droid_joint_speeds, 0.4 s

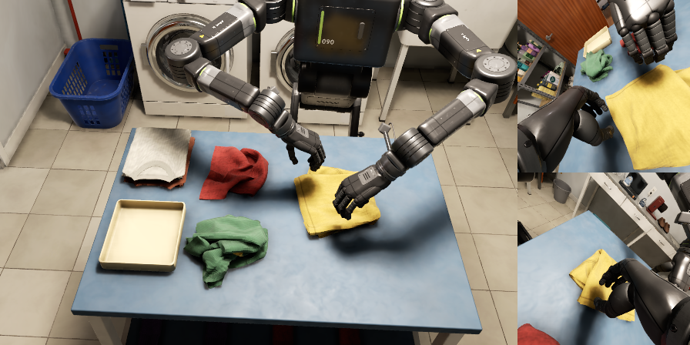R joints 78 42 -80 100 105 -65 -46, 427 -81 101, 0 0 -100, -14 99 0, 28, tips 16 27 124, 21 68 125, 4 71 125, -13 72 122, -28 74 109. L joints 93 27 -101 74 113 -47 -33, 566 52 98, 0 0 -100, -34 94 0, 31, tips 15 -25 124, 21 -71 125, 4 -72 125, -12 -71 122, -28 -74 109. Torso joints 288. Base. Camera 1363 -101 1034, -68 -7 -73, -12 99 2

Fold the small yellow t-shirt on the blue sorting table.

[-0.03, -0.06, -0.10, -0.06, 0.00, 0.07, -0.13, 0.66, -0.005, -0.034, 0.008, 0.000, 0.018, 0.004, 0.000, 0.005, 0.002, 0.000, 0.000, 0.000, 0.000, 0.000, 0.000, -0.06, -0.30, -0.10, -0.22, -0.02, 0.15, 0.09, 0.67, -0.001, -0.001, -0.001, 0.000, 0.004, -0.002, 0.000, 0.003, 0.000, 0.000, 0.000, 0.000, 0.000, 0.000, 0.000, -0.004, 0.000, 0.000, 0.000]
